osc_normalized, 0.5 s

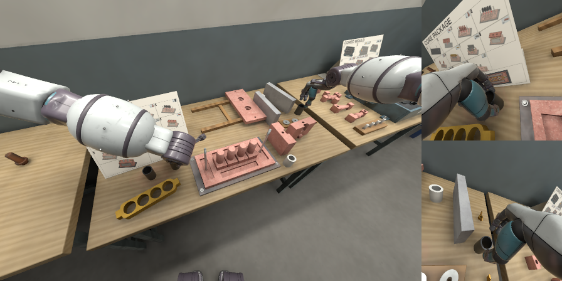R 940 -580 93, 0 -2 -100, 99 -17 0, 58, tips 21 19 153, 30 97 155, 6 97 155. L 540 167 59, 0 0 -100, -65 -76 0, 33, tips 22 -31 153, 30 -85 154, 6 -85 154. Base. Head 0 51. Camera 209 0 616, 63 0 -78, 0 -100 0

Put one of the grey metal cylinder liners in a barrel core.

[0.000, 0.000, 0.000, 0.000, 0.000, 0.000, 0.02, 0.000, 0.000, 0.000, 0.000, 0.000, 0.000, 0.000, 0.000, 0.000, -0.001, -0.369, 0.653, -0.005, 0.006, -0.105, 0.69, 0.000, -0.007, 0.000, -0.003, 0.008, -0.001, 0.000, 0.000, 0.000, 0.000, 0.000, 0.000, 0.000, 0.000]
